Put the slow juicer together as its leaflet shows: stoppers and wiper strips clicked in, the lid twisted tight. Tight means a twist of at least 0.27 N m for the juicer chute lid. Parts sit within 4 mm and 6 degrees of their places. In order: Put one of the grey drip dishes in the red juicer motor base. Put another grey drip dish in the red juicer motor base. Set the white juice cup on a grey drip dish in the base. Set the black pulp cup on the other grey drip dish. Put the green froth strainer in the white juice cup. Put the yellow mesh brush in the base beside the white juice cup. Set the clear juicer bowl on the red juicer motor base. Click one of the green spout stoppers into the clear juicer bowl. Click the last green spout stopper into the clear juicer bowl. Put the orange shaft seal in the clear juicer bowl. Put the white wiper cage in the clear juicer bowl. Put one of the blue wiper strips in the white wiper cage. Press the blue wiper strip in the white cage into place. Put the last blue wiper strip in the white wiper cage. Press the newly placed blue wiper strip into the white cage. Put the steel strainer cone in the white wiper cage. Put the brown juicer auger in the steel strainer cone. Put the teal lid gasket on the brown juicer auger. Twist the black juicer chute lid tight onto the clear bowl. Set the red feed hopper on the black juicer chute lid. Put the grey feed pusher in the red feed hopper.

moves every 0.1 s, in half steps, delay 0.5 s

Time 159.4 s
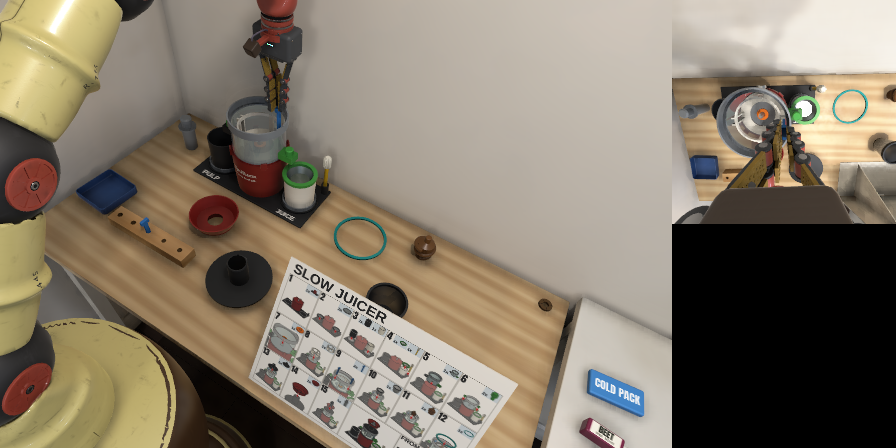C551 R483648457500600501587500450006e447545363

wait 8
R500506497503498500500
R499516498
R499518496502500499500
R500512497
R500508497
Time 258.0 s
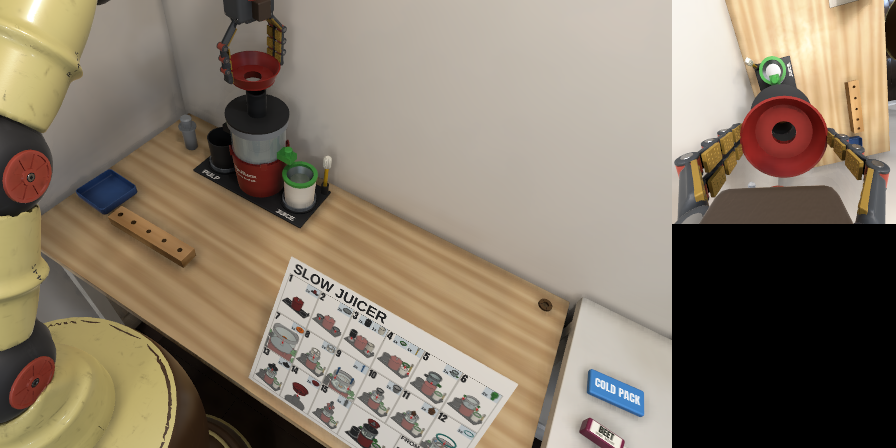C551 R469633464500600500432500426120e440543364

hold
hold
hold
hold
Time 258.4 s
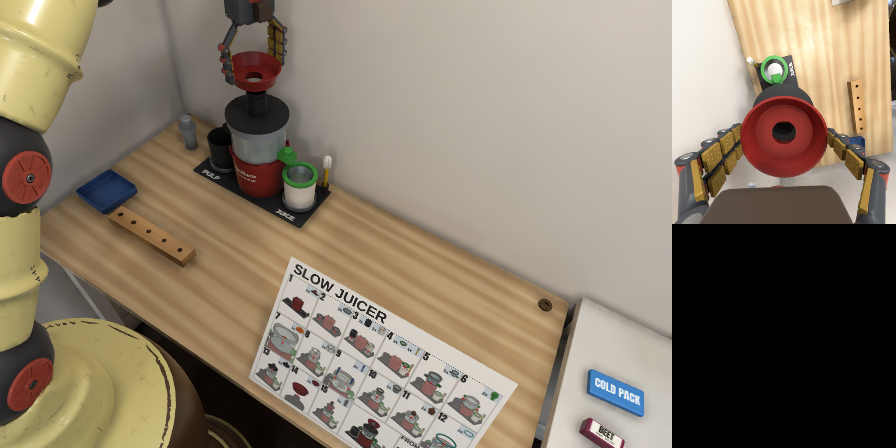C551 R469634464500600501432501426120e440543364

R504508495
R505516494501500502500
R505516494
R504510495
R502512496500500500500
R499516496
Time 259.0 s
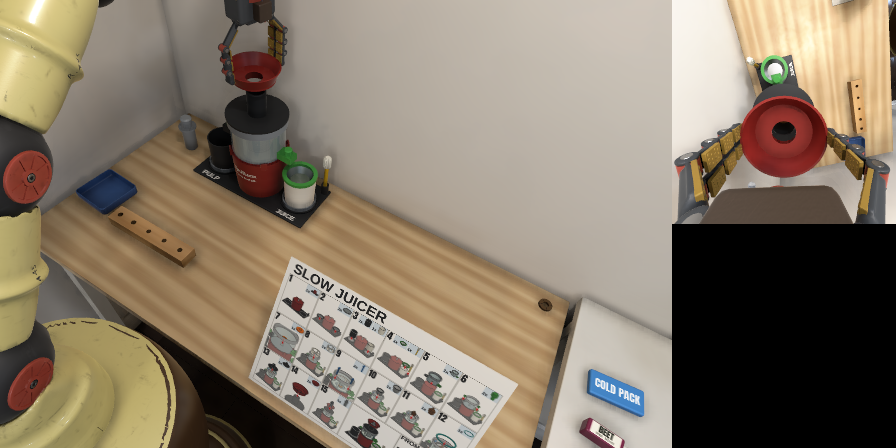C551 R469634464500600501432501426120e440543364

R499514496
R500508497
hold
R502500496
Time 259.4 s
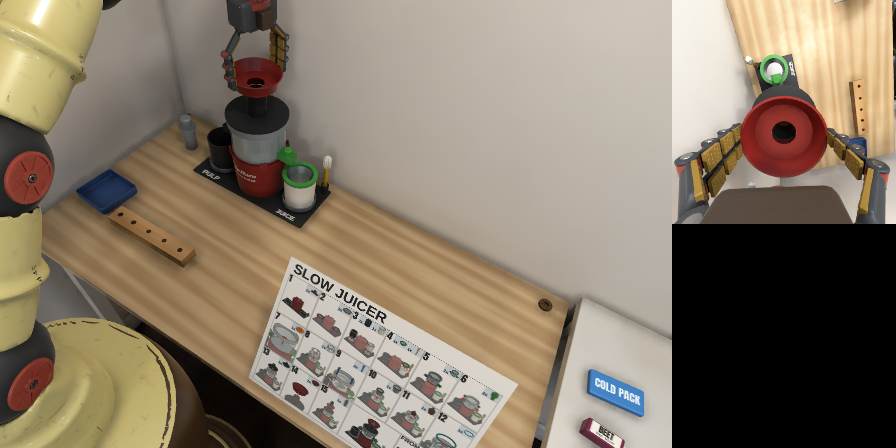C551 R470638464499600501432500427120e441544365

hold
hold
R502500496500500500512
hold
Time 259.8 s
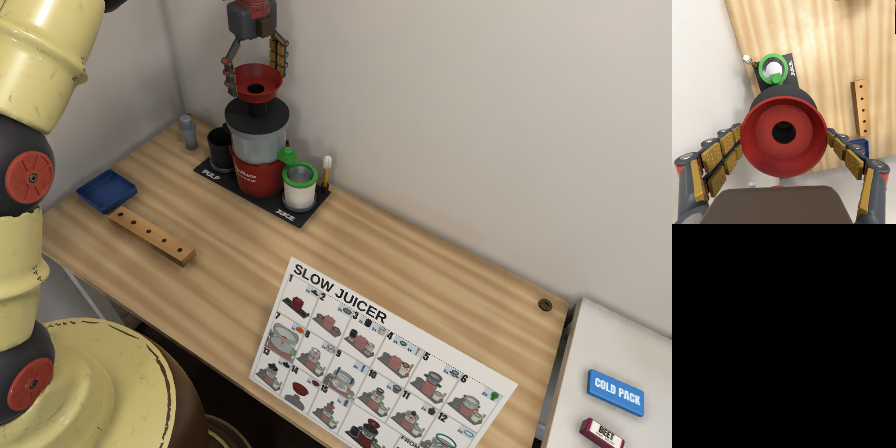C551 R470641464499600501432500427120e441545365

hold
hold
hold
hold
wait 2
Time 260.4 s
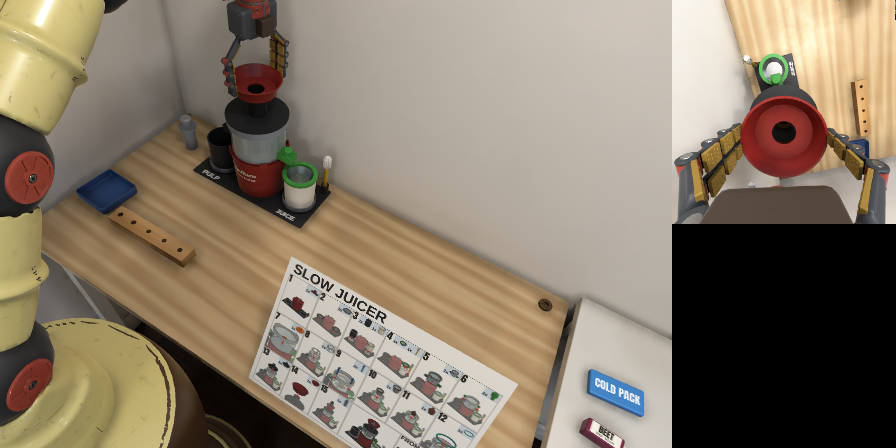C551 R470641464500600501432500427120e441545365

R500484497
R500466497
R487448506500500500460
R464438518500500500460
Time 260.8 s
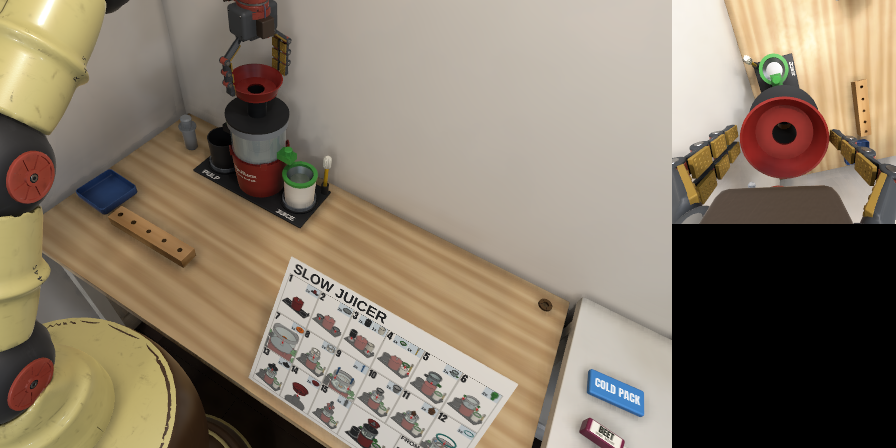C551 R470641464500600501432500427132e441545365

R439450535500500500460
R419480548
R412510555
R413530554500500500460
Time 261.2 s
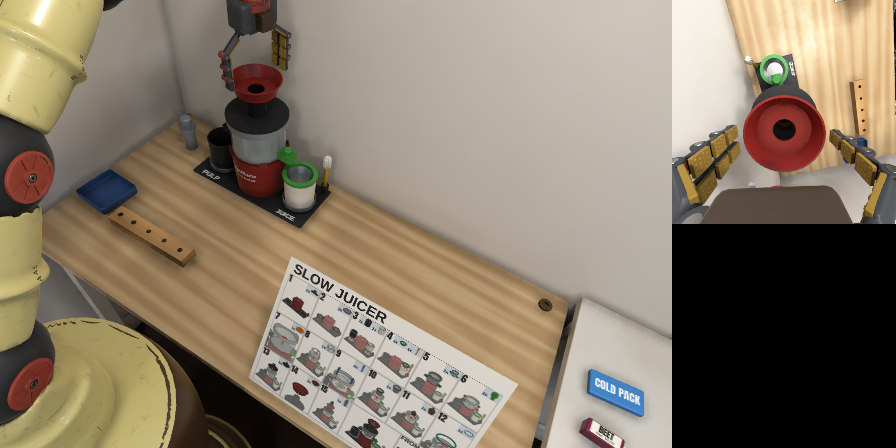C551 R469635464499600501432500426132e440544365

R421546548500500500460
R428560541500500500460
R433572537501500502460
R438578537503500500460
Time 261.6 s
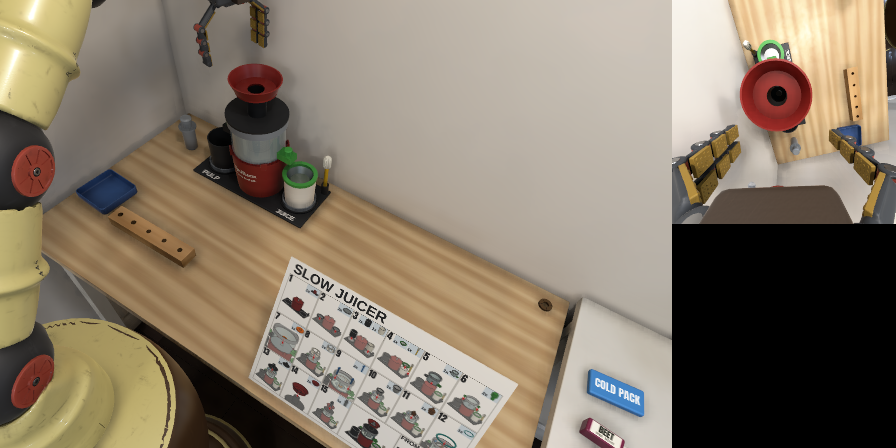C551 R450631476500600500432500427121e433548371

R439580536503500500460
R438580537503500500465
R439580535
R441582534
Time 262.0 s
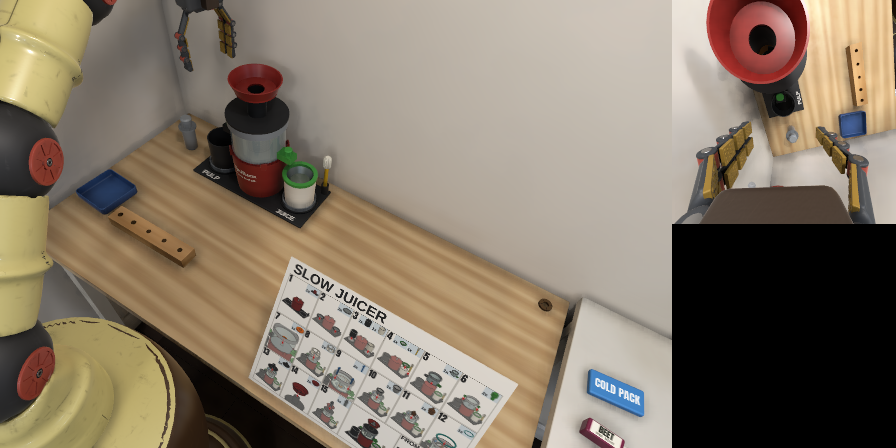C551 R436643485500600499432500427090e426560381

R451584527
R464586518
R481576508
R493558500
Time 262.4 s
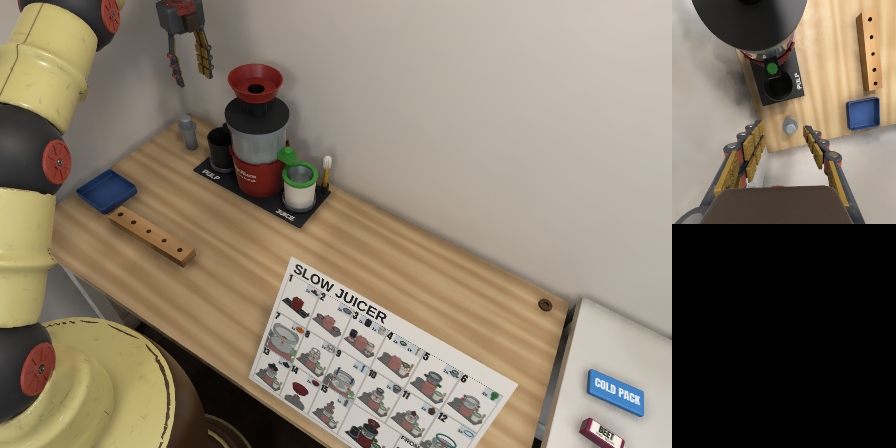C551 R423661494501600500432500427053e420575390

R498536497
R501520494
R501510494
hold
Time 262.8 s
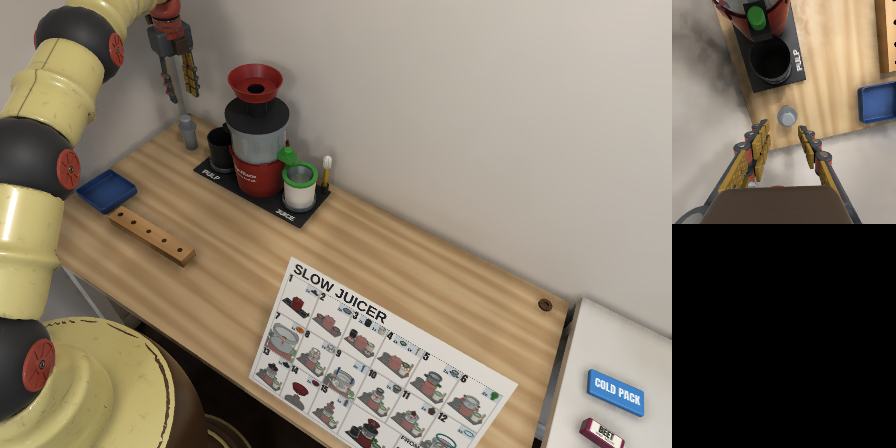C551 R414682500501600500432500427046e416591396

hold
hold
R502512486
R504528478
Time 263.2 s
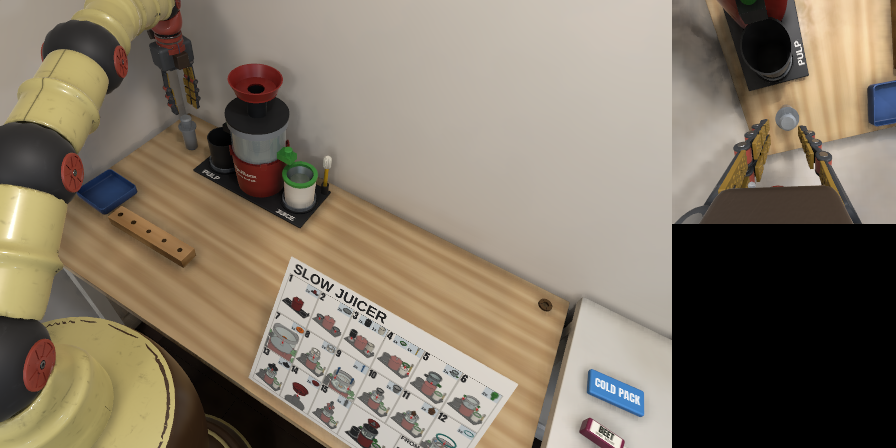C551 R414686500500600500432500427046e415594396

R503538480
R503536490
R501528494
R500516497
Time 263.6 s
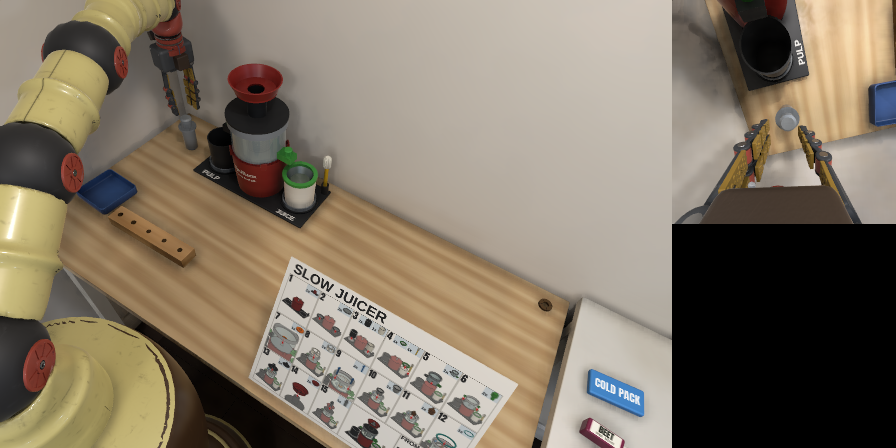C551 R414689499500600500432500427046e415594396

hold
hold
hold
R501496494500500500475
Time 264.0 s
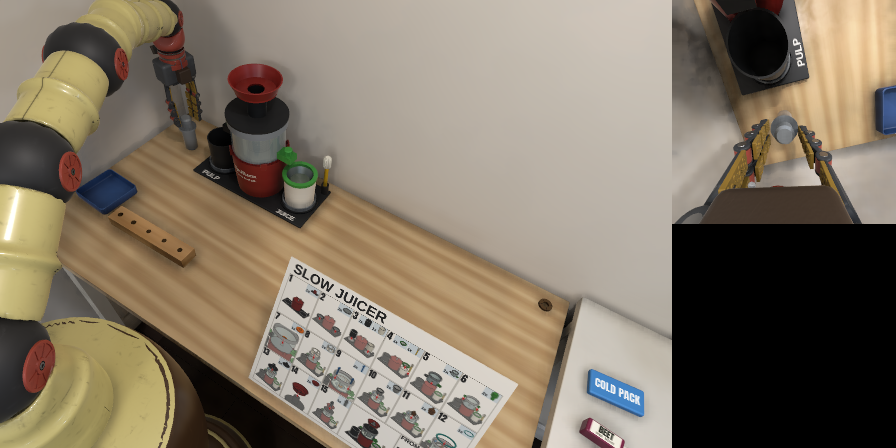C551 R414696497500600500432500427046e416596396

hold
hold
hold
hold
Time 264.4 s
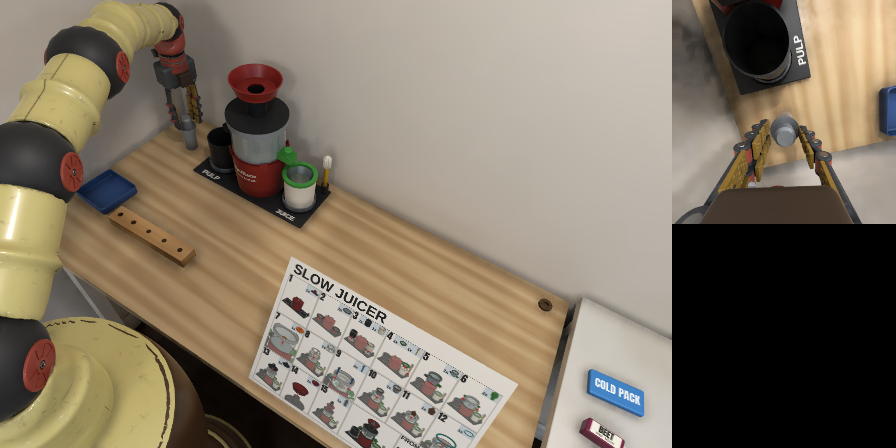C551 R414697498500600500432501427046e416596396

hold
hold
hold
hold
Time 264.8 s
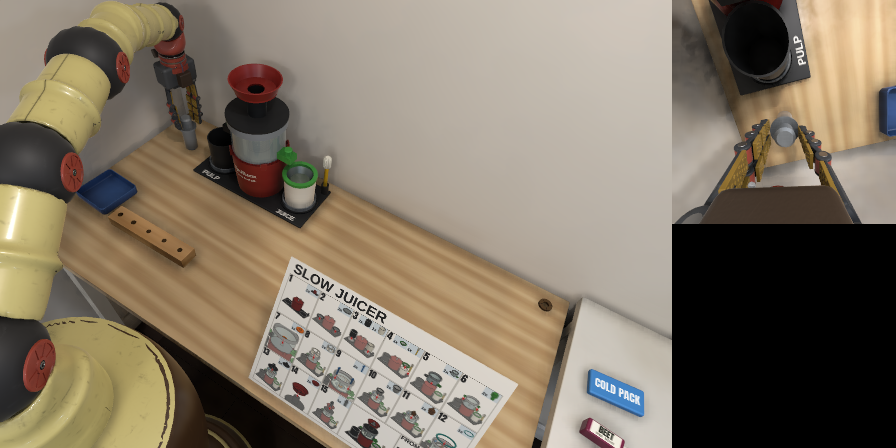C551 R414697498500600500432500427039e416596396

hold
hold
hold
R503476493
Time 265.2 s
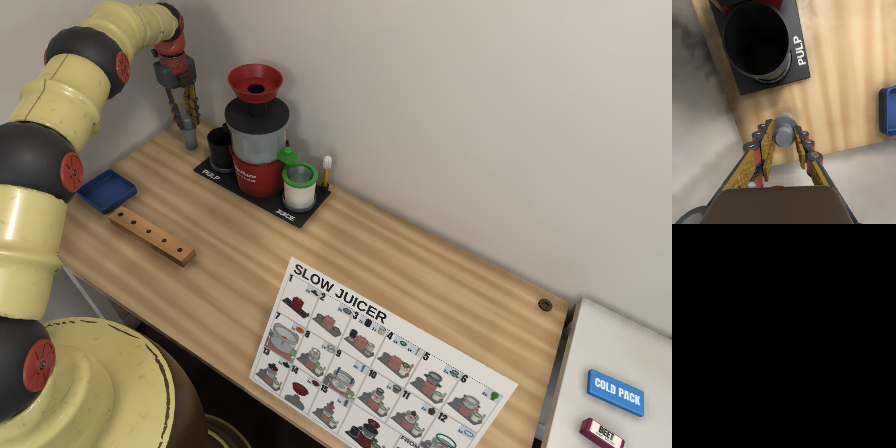C551 R414697498500600500432500427029e416596396

R506454491
R518426487
R529412479
R534402476
R538400473
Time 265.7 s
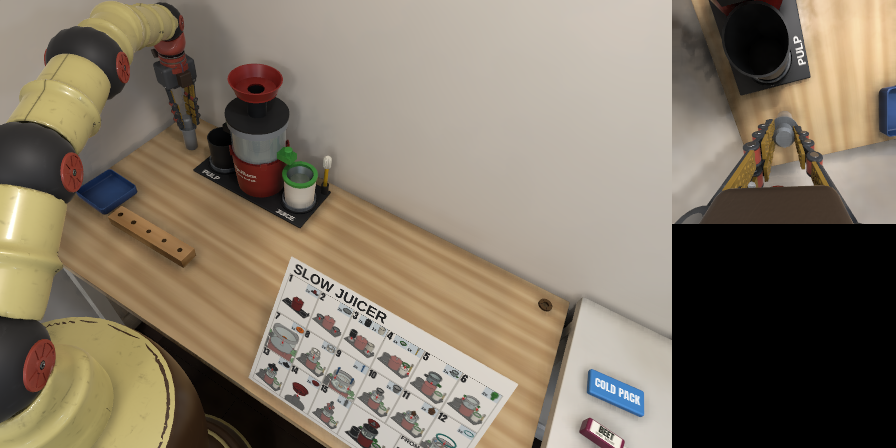C551 R414697498500600500432500427029e416595396

R540400474498500501500
R540400474
R540400474
R540400474
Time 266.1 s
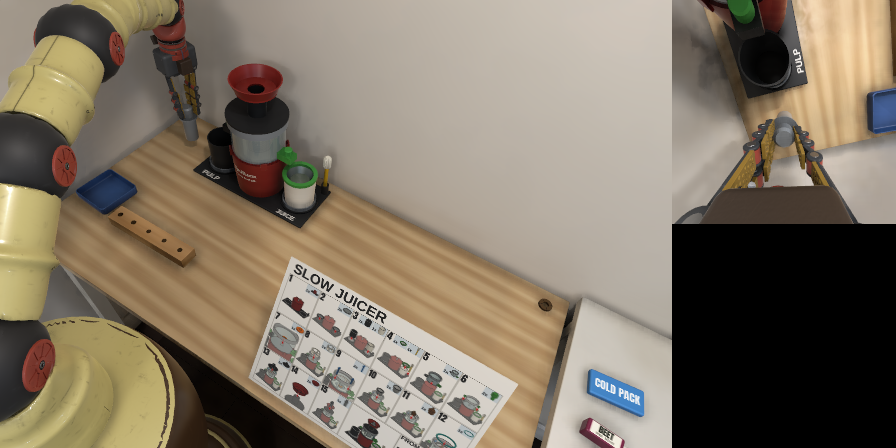C551 R419679494500600501432501427029e418581391

R538400473
R539400475
R540398474
R540400474
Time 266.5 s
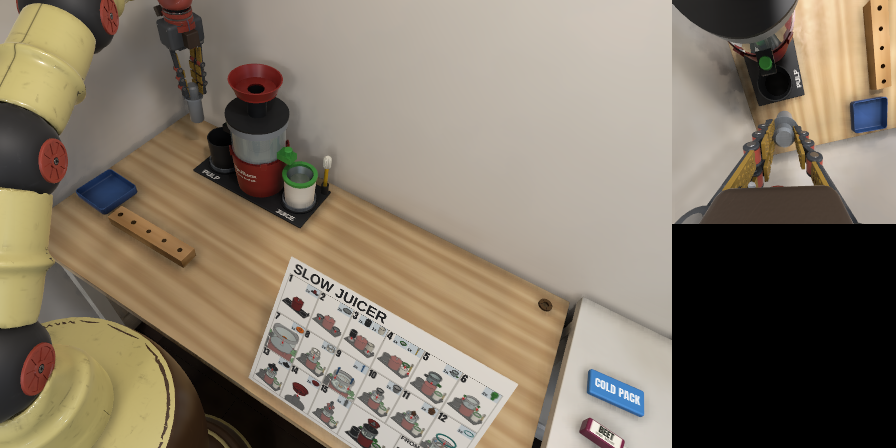C551 R427661490500600501432500427029e423566385

R540400474500500500500
R540400474
R544402472
R550410467
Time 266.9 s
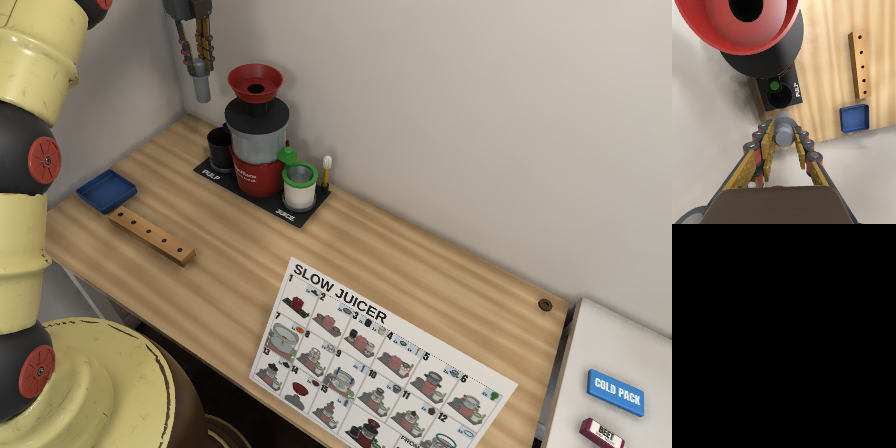C551 R435640485500600501432500427029e426556379

R563438458
R577464450
R583486448
R577496450
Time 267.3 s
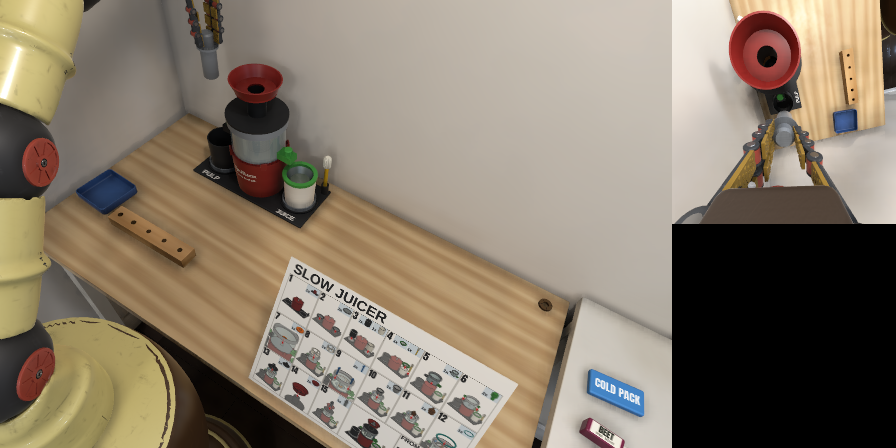C551 R443619480500600501432501427029e430548373

R560504460
R539504472
R521504485
R509504491
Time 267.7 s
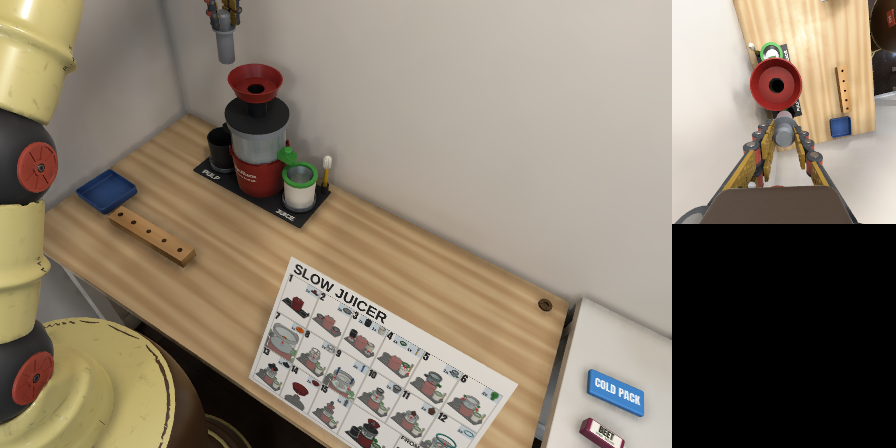C551 R458608471500600501432500427029e436542366

hold
hold
hold
R502496496
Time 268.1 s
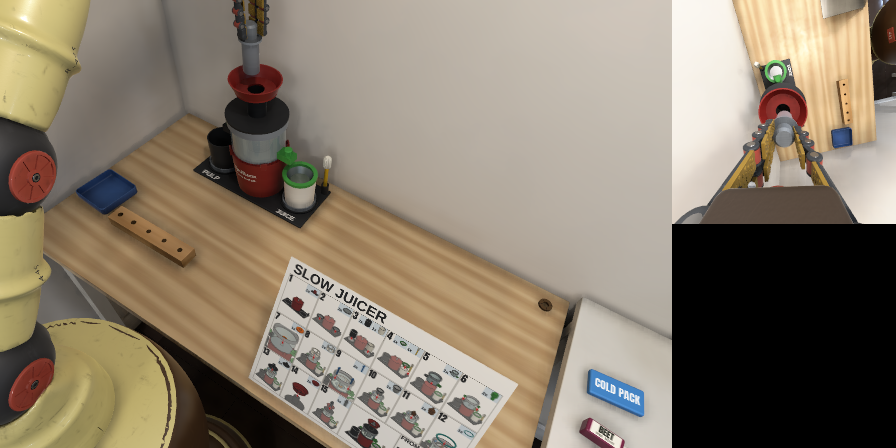C551 R470609464500600501432500427029e440539362

hold
R504498495
hold
R501496494
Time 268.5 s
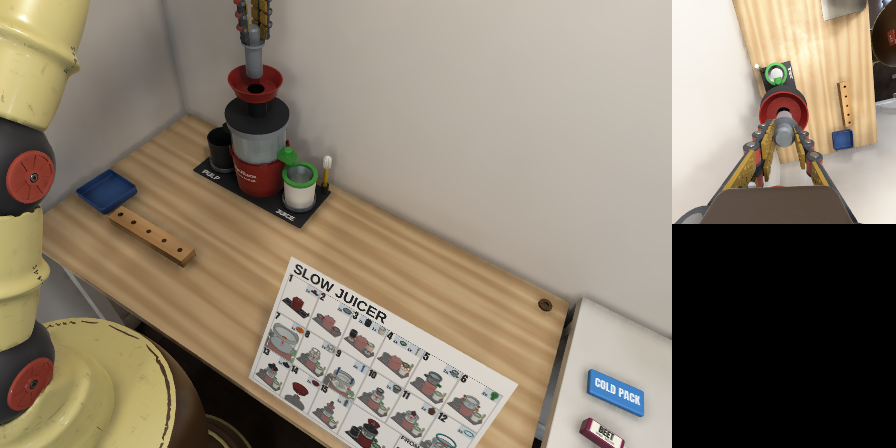C551 R470610464500600501432500427029e440539362

hold
hold
hold
hold
hold
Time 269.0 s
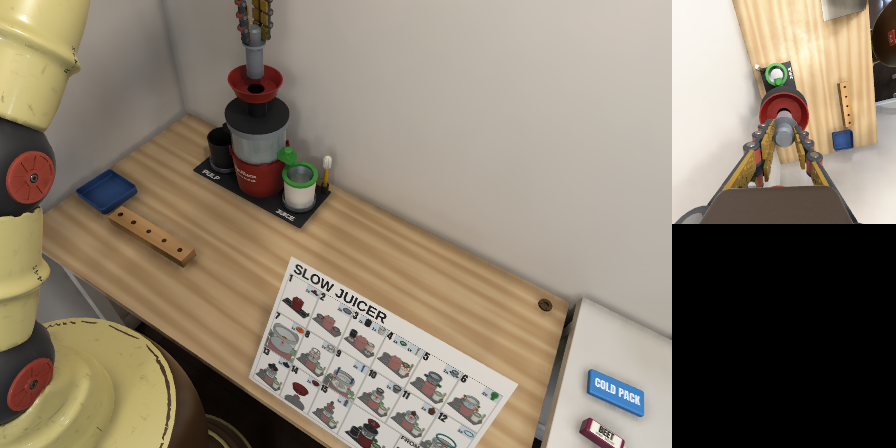C551 R470610463500600501432500427029e440539362

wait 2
R502516496502500499500
R500536497
R499540496
R500530497502500499500
R502520496
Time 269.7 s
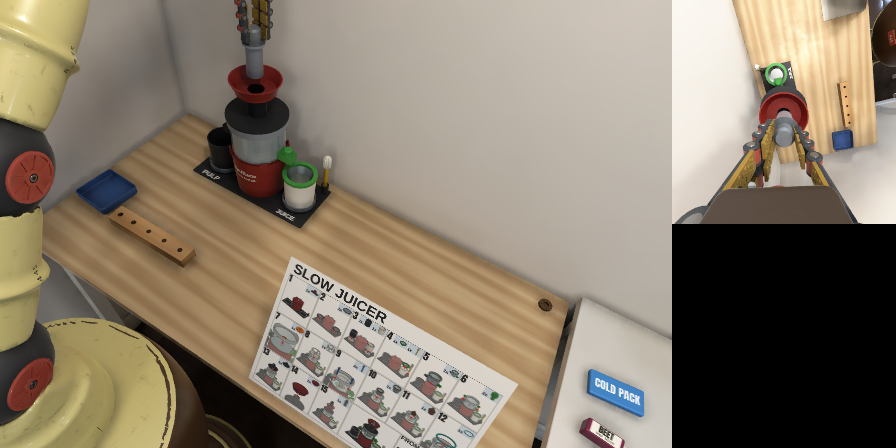C551 R470610463500600501432500427029e440539362

R501514494
R501508494
R500506497
R502504496
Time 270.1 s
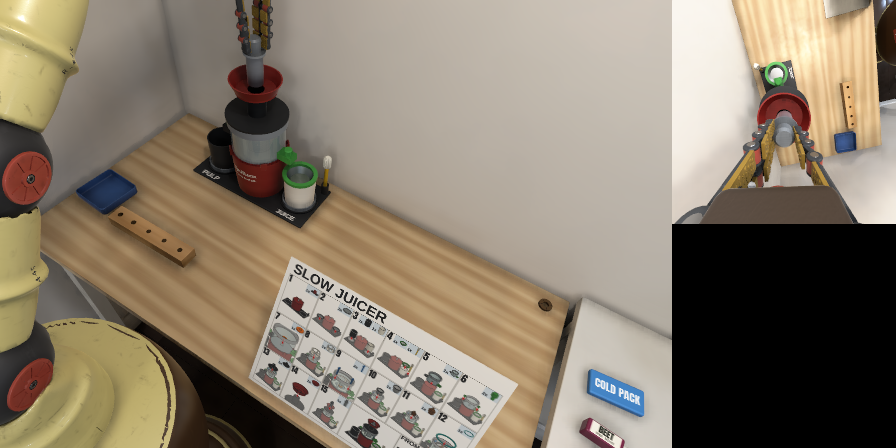C551 R470617464501600501432501427029e440539362

hold
hold
hold
hold
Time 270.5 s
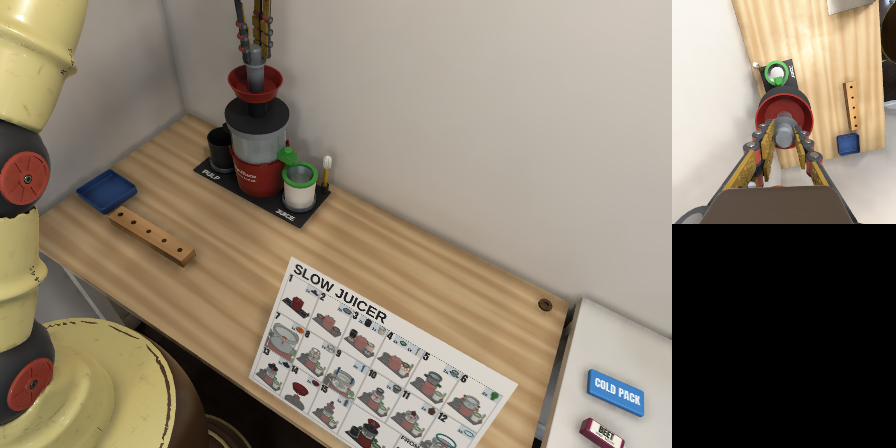C551 R470621463501600502432502427029e440540361

R500512497
R500530497
R501550494
R501556494
R501546494
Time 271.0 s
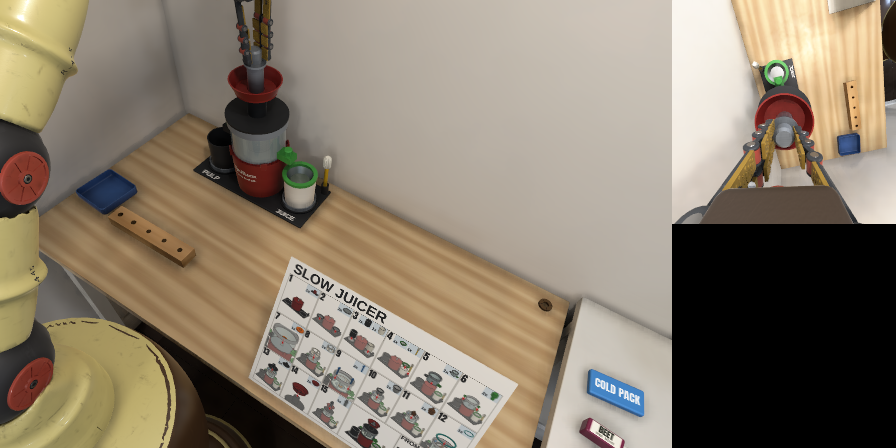C551 R470622463501600502432502427029e440540361

R501532494
R501518494
R501508494500500500515
hold
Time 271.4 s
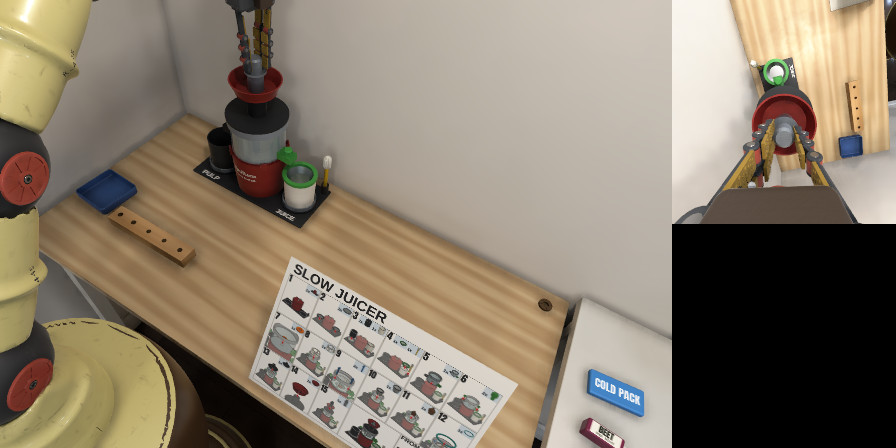C551 R470630464501600502432502427029e440542363

R502498496
hold
hold
hold
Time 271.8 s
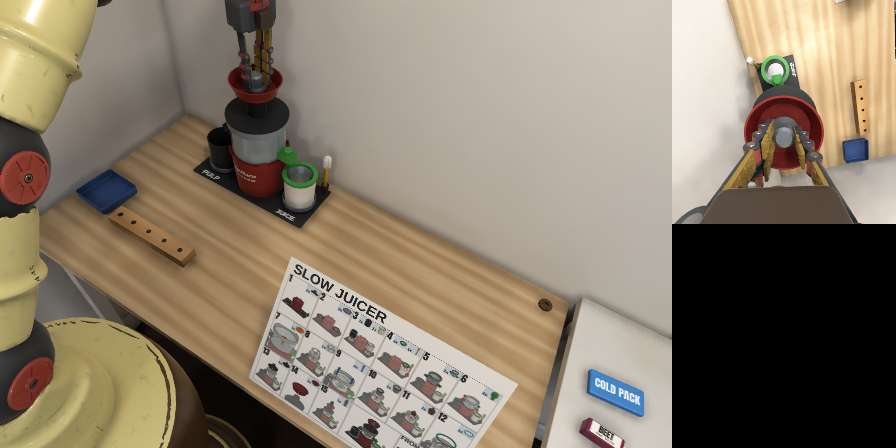C551 R470637464501600502432502427029e440543363

R500492497
R502478496
R502462496
R501438494
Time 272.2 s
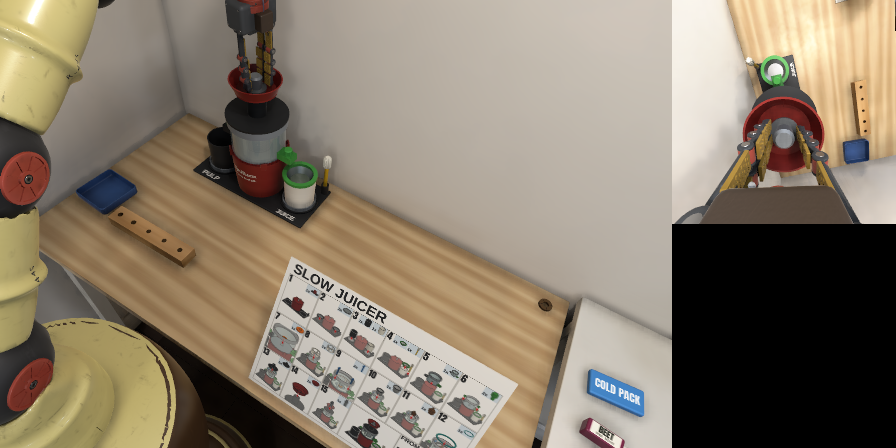C551 R470638463501600502432502427044e440543364

R499420491500500500536
R493414473
R488424452
R484438440
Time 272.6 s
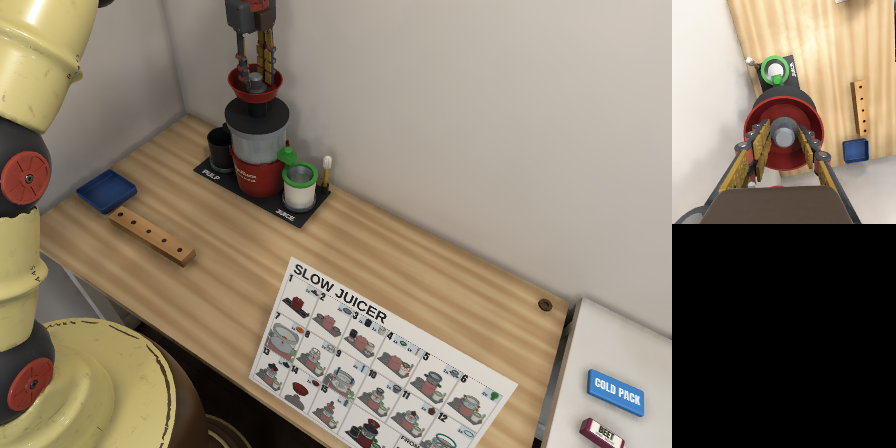C551 R470635464501600502432502427044e440542363

R485454437
R489472449
R493482466
R496490481
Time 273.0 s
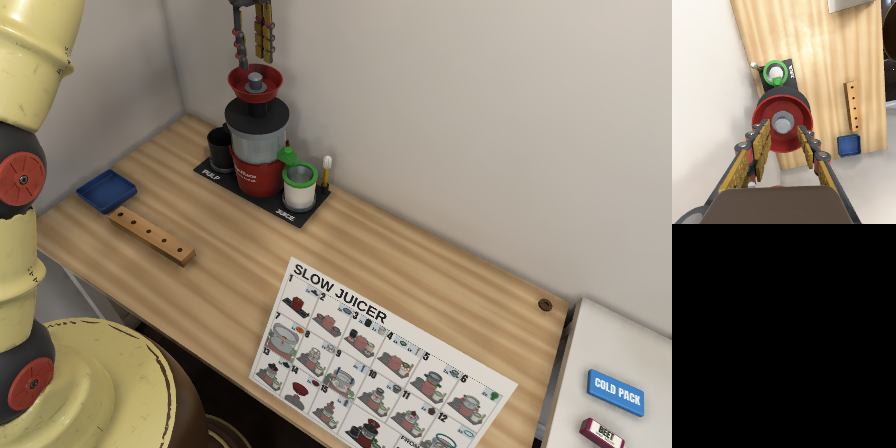C551 R469620460501600502432502427044e438535356

R498494487
R499496491
hold
hold
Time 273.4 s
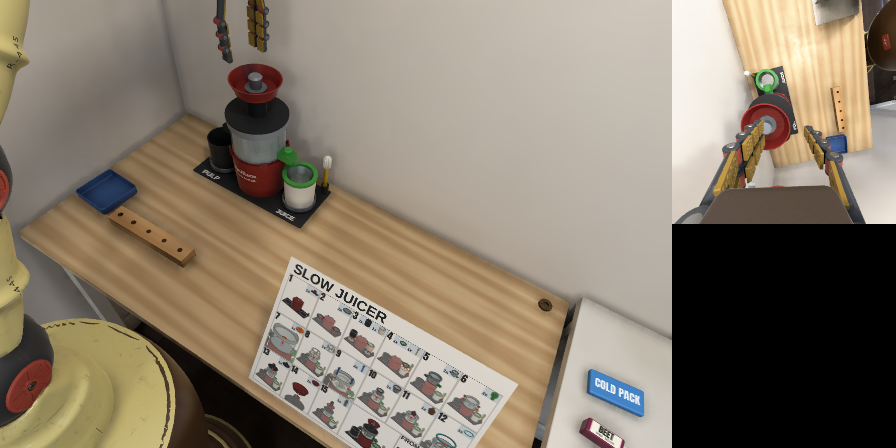C551 R466611448501600503432503427073e435528346

hold
R502496496
hold
hold
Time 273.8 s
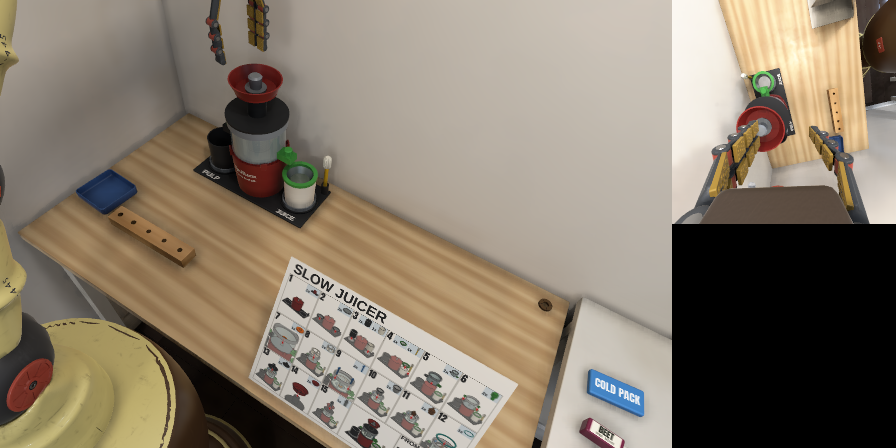C551 R465610447501600502432502427080e435527345

hold
hold
hold
hold
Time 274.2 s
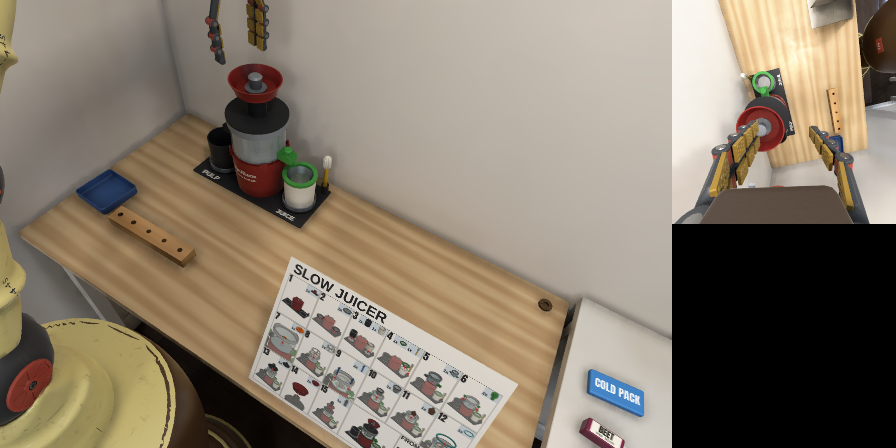C551 R465610447501600502432502427080e435527345

hold
hold
hold
hold
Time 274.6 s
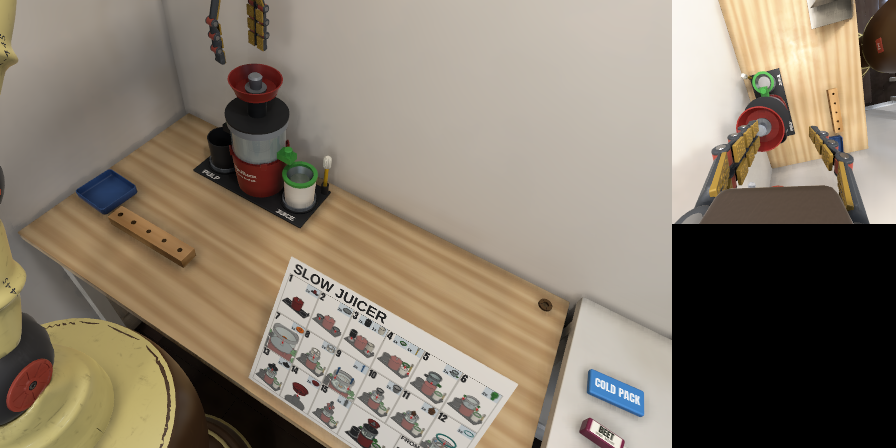C551 R465610447501600502432502427080e435527345

done
